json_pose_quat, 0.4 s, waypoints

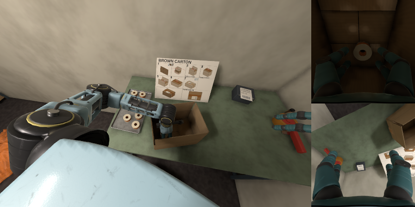R 427 -291 377, 27 7 -96, -2 100 6, 112, tips 18 -66 131, 19 67 131, -19 66 131, -19 -66 131. L 343 101 59, 0 0 -100, -80 -60 0, 63, tips 19 40 131, 19 -39 131, -19 -39 131, -19 39 131. Base. Head 29 54. Camera 117 35 679, 50 29 -81, 49 -87 0
{"right": {"position": [0.427, -0.291, 0.377], "rotation": [0.136, -0.006, 0.990, 0.033], "gripper": 0.112, "thumb": [0.018, -0.066, 0.131], "index": [0.019, 0.067, 0.131], "middle": [-0.019, 0.066, 0.131], "ring": [-0.019, -0.066, 0.131]}, "left": {"position": [0.343, 0.101, 0.059], "rotation": [0.000, 0.894, -0.448, 0.002], "gripper": 0.063, "thumb": [0.019, 0.040, 0.131], "index": [0.019, -0.039, 0.131], "middle": [-0.019, -0.039, 0.131], "ring": [-0.019, 0.039, 0.131]}, "base": [0.000, 0.000, 0.000], "head": [0.514, 0.951]}

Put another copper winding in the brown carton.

{"right": {"position": [0.427, -0.292, 0.377], "index": [0.019, 0.066, 0.131], "middle": [-0.019, 0.066, 0.130]}, "left": {"position": [0.342, 0.117, 0.214], "rotation": [0.002, 0.890, -0.455, -0.002], "gripper": 0.062, "thumb": [0.018, 0.039, 0.131], "ring": [-0.019, 0.040, 0.131]}}
